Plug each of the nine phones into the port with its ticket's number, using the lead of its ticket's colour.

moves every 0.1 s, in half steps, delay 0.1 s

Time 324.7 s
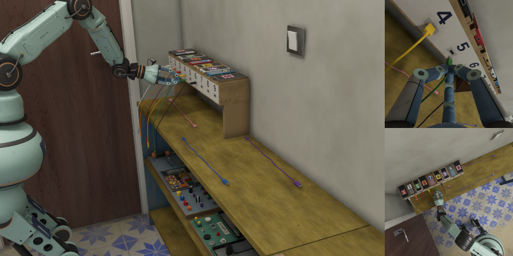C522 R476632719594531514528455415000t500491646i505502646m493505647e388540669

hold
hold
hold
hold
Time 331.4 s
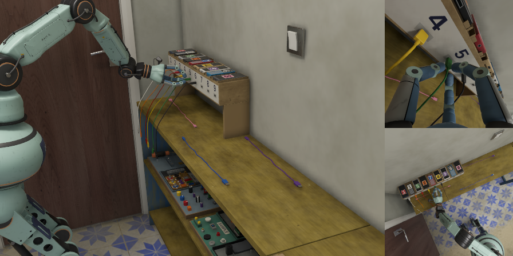C522 R482632721594530513526456414022t500480646i516509646m484509647e390543670

R481474489i501500500
R469464484t500501500
R457456479
R448442477
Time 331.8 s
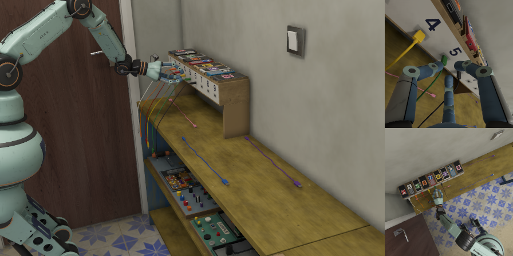C522 R476626718594530513526456414025t500480646i518510647m482510647e386534667

R444434478
R449430479
R461438485
R479462491
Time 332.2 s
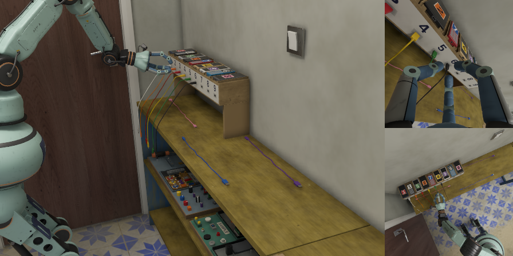C522 R465611714594530514526457414025t500480646i518510647m482510647e377521660

Ri499500500
hold
hold
hold
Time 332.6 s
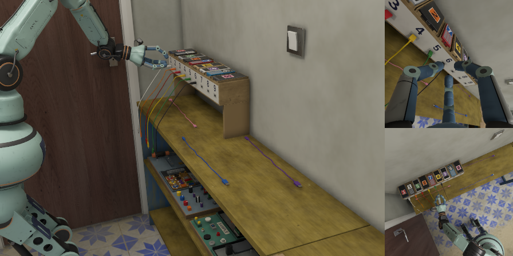C522 R464609713594530513526456414024t500480646i517510646m482510646e376520660

hold
Rt500497501i503502501m498502501
Rt500482505i516509505m485509505
Rt500462505i535520505m466520505
Rt500451500i545526500m455526500
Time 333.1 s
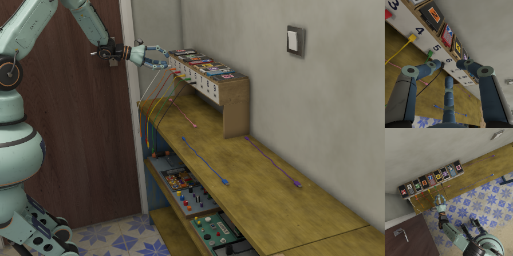C522 R464609713594530513526456414061t500460652i533519652m467519652e376520660

Rt500459495i538522495m462522495
Rt500476495m477513494
Rt500489497
R500498500
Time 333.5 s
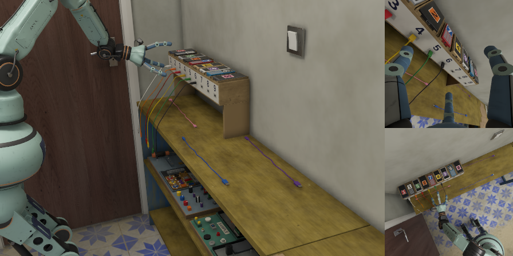C522 R464609713594530513526456414142t500419647i570540647m430540647e376520660

hold
hold
Rt500513500i490494500m510494500
hold
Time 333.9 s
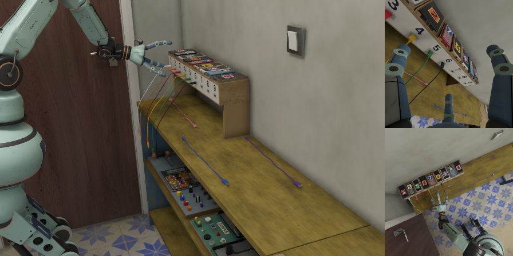C522 R464608713594530513526456414141t500421647i568539647m432539647e376520660

Rt500511499i491495499m509495499
Rt500506499i491495499m509495499
Rt500505500i490495500m510494500
Rt500505500i490494500m511494500
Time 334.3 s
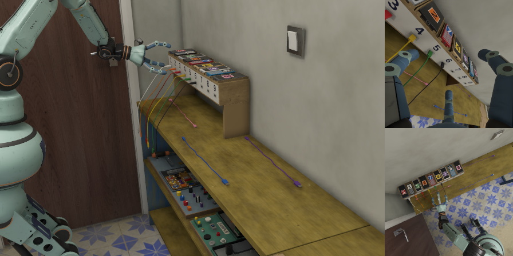C522 R464608713594530513526456414112t500434646i554531647m446531646e376520660

Rt500506500i489494500m511494500
Rt500508500i490494500m510494500
Rt500508500i490494499m511494499
Rt500509500i490494495m510494495
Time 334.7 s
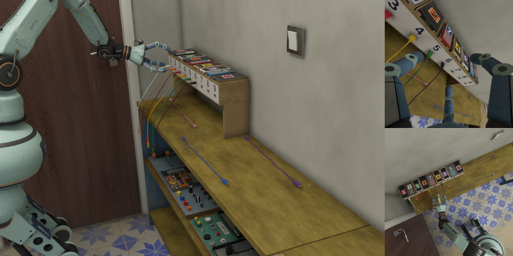C522 R464608713594530513526456414086t500443647i542524646m458524646e376520660

Rt500509500i490494491m510494491
Rt500509500i488493488m511493488
Rt500511495i490494491m510494491
Rt500512491i490495495m510495495
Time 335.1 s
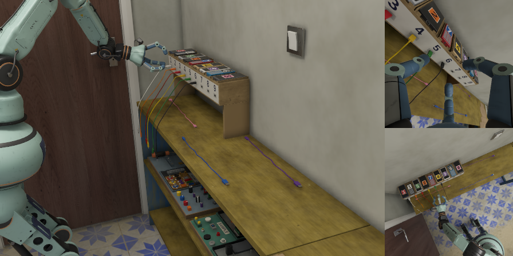C522 R464608713594530513526456414056t500455645i527516634m473516634e376520660

Rt500512489i492495498m509495498
Rt500512491i495497499m505497499
Rt500509495i495497500m504497500
Rt500507498m503498500
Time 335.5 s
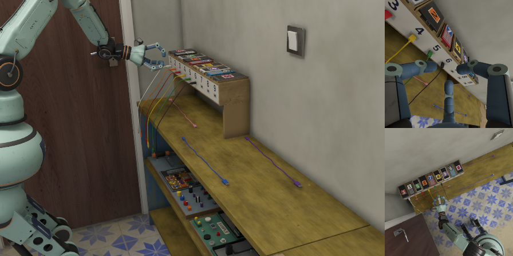C522 R464608713594530513526456414034t500471633i520511633m480511632e376520660

Rt500505499
Rt500505500
Rt500506500
Rt500504499i497498498m502499499
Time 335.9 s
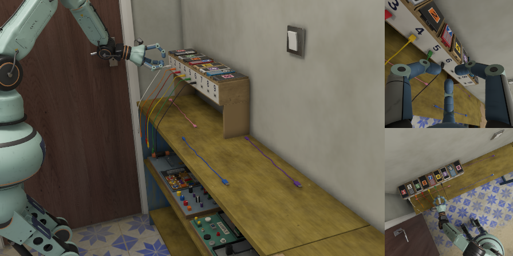C522 R464608713594530513526456414026t500478633i517510633m483510632e376520660

Rt500502500i500500499m500501500
Ri501500500
Ri501501501m499500501
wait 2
R500482500
R500462500
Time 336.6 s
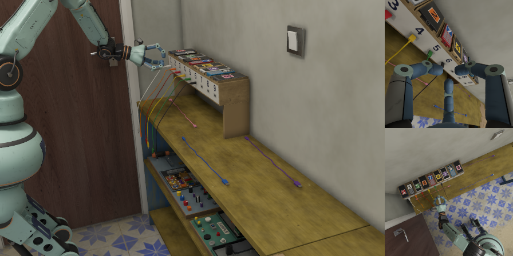C522 R464608713594530513526456414024t500480633i517510633m482510633e376519659

R498452500
R498456500
R500474500
hold
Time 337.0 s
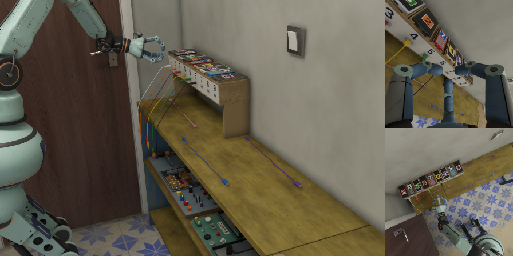C522 R464599713594530513526456414024t500480633i517510633m482510633e373514655

hold
hold
hold
B501498500
B502495500
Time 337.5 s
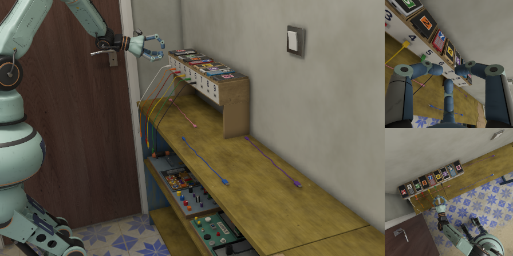C522 R464598713594530513526456414024t500480633i517510633m482510633e373514655

B503491500
B504487500
B505484500
B506481500
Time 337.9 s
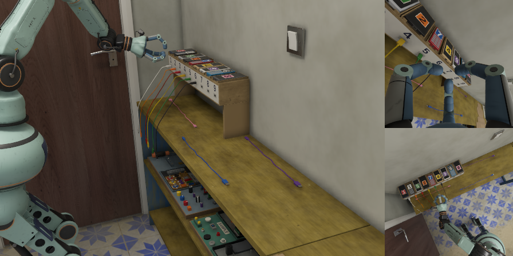C522 R468598709594530513526456414024t500480633i517510633m482510633e377514651

B507478500
B508475500
B509472500
B510469500
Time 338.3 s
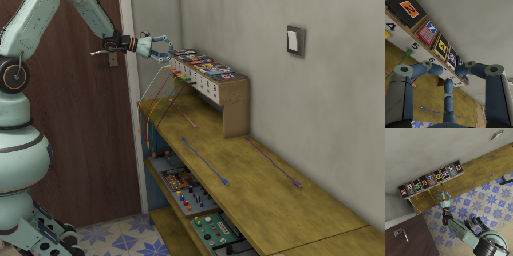C522 R475598701594530513526456414024t500480633i517510633m482510633e385514643

B511468500
B512466500
B512465500
B512463500
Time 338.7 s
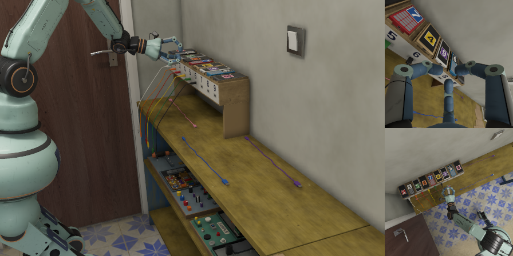C522 R486599690594530513526456414024t500480633i517510633m482510633e395514632

B512461500
B513461500
B513460500
R502500500 B513461500
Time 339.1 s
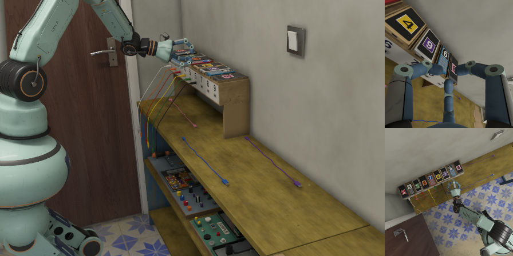C522 R498599677594530513526456414024t500480633i517510633m482510633e408514619

B513462500
B513462500
B512464500
B511465500
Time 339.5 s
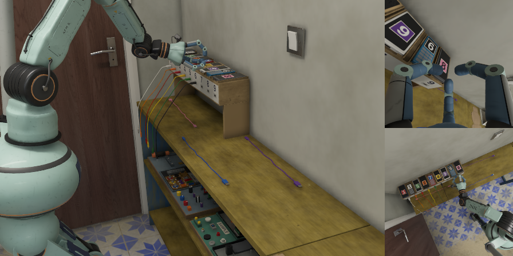C522 R510598664594530513526456414024t500480633i517510633m482510633e419514606

B511466500
B510469500
B509472500
B509474500
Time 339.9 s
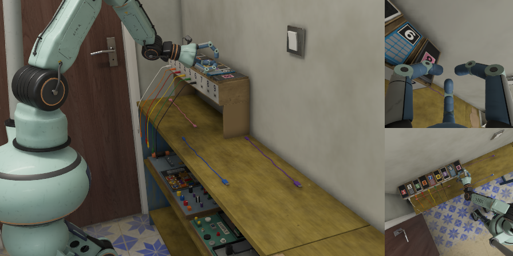C522 R520598654594530513526457414024t500480633i517510633m482510633e429514596

B508476500
B507479500
B506482500
B505486500
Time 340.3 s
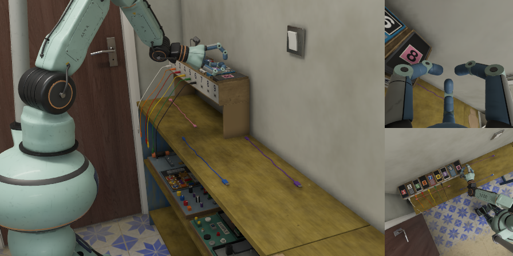C522 R527598646594530513526457414024t500480633i517510633m482510633e436514589

B503490500
B502493500
hold
hold
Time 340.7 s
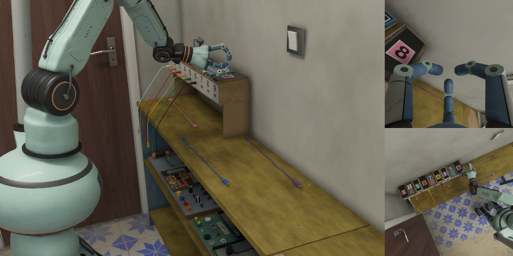C522 R529598644594530513526457414024t500480633i517510633m482510633e439514586

hold
R490498497
R479496491
R463492484
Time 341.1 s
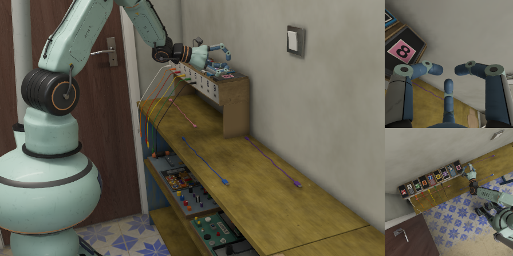C522 R527598643594530513526456414024t500480633i517510633m482510633e437513586

R445490480
R426486473
R414484468
R405484464500500500500
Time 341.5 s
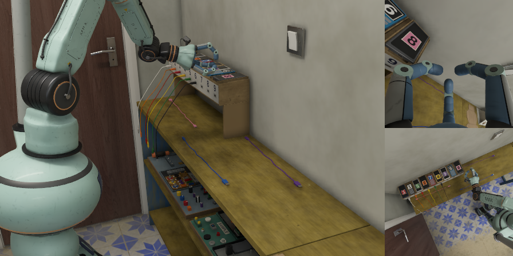C522 R512595638594530513526456414024t500480633i517510633m482510633e430507581

R408486466500498500500
R418492475500494502500
R433500484502488502500
R452510495504480502500
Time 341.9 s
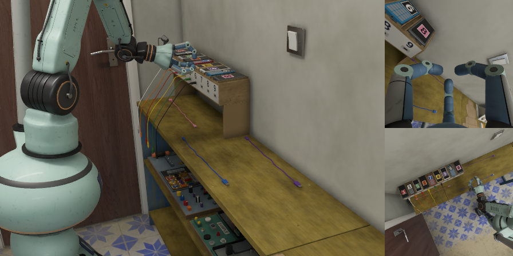C522 R494593633593530519531457415024t500480633i517510633m482510633e422501574

R464518506504474504500
R479526517506470506500
R489532523507468508500
R492534525507468510500
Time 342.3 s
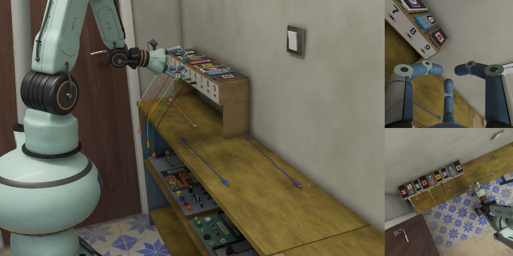C522 R489598636586532539550462422024t500480633i517510633m482510633e422500573

R492534525507468512500
R492532525505468514500
R492532525503468516500
R492534527503470516500
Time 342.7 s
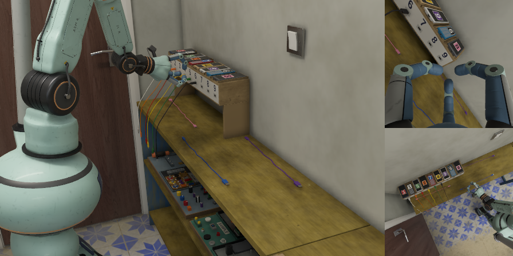C522 R486606642571538559570471435024t500480633i517510633m482510633e427502572

R492534527503470516500
R492534527501470516500
R492532527497472516500
R492532527495472516500
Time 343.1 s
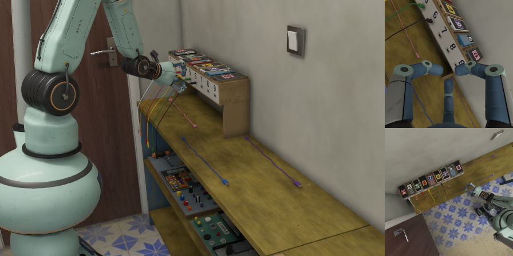C522 R484613648552545572585481451024t500480633i517510633m482510633e433505574

R492532529495470514500
R492534527493470513500
R492532527491472511500
R492532529489472509500
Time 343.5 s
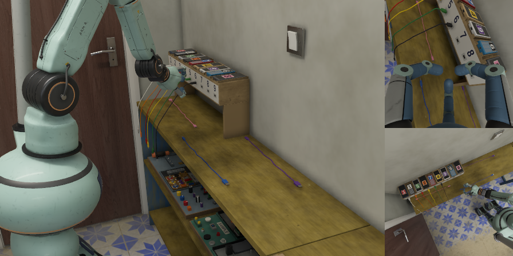C522 R482621655531553579595488471024t500480633i517510633m482510633e438508576

R492534529488470507500
R492534529486470505500
R492532529484470501500
R490532529482470497500
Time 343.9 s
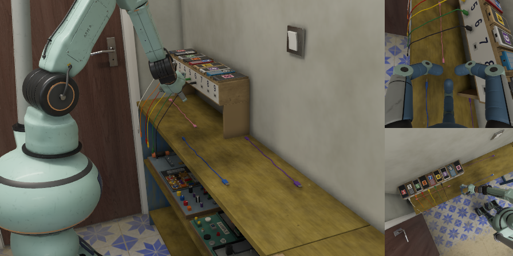C522 R480628661512562578599489493024t500480633i517510633m482510633e443513579

R490532529482470495500
R490532529482472493500
R490532529481472491500
R490534529481472487500
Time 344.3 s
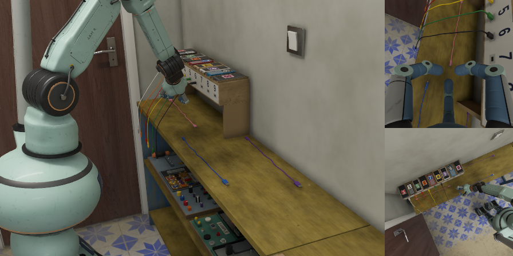C522 R477636667499572569598485516024t500480633i517510633m482510633e446518585

R490532529481474485500
R492532531481474483500
R498534530483476483500
R508538528487482483500
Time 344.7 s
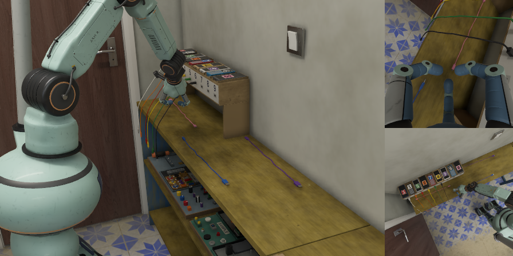C522 R476643673496581558590478537024t500480633i517510633m482510633e446524592

R520540527489486487500
R532544526493490490500
R544548525496494494500
R554550522
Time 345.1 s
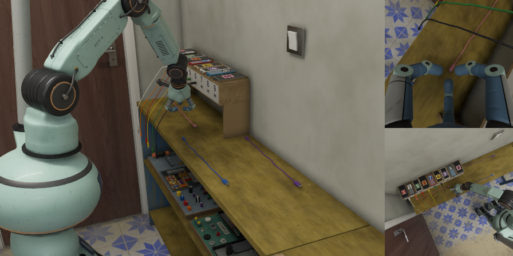C522 R482653679498585553585474546024t500480633i517510633m482510633e450534598

R558548522
R549542519
R541534515
R529522510
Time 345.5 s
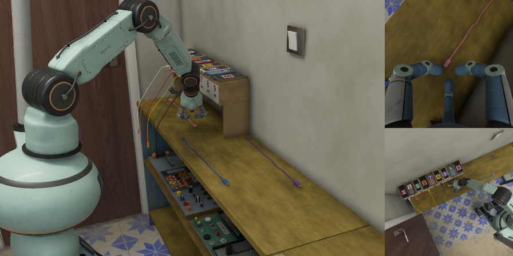C522 R493662682497585553585474546024t500480633i517510633m482510633e456546602

R518514507
R508506503
hold
hold
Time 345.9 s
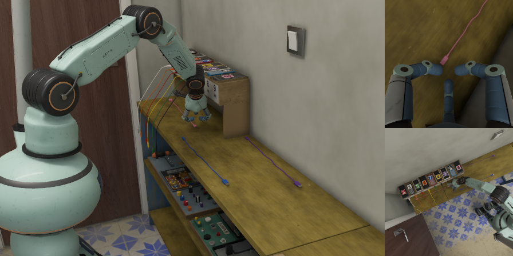C522 R495664683498585553585474546024t500480633i517510633m482510633e458549602

hold
R498504504
R499510508
R497516512
R495522516
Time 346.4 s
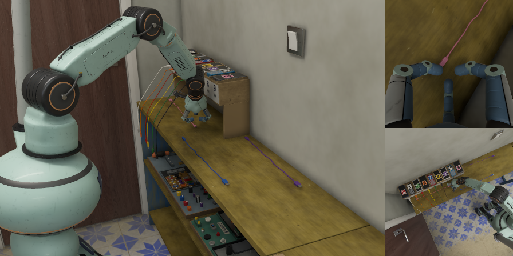C522 R495666685498585553585474546024t500480633i517510633m482510633e458551603

R493528520
R493530520
R495526516500502498500
R497522512
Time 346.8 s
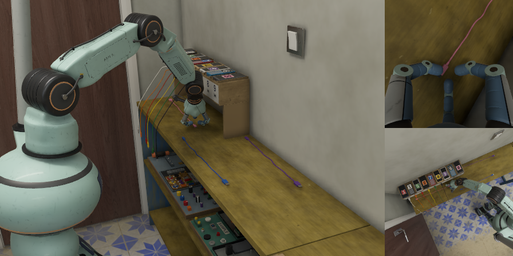C522 R494672689498585553585474545024t500480633i517510633m482510633e457557606

R497516508
R498512504
R500506502
R500504500
